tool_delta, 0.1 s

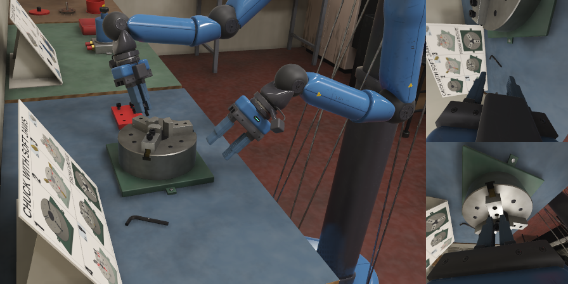R -161 523 1113, 33 91 -27, 63 0 77, 15. L 48 517 909, -68 70 -21, 70 71 7, 48. Base. Camera 685, 3 49 87, 100 -6 0

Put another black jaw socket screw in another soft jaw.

R500500497500515500486 L500500500 B500500500
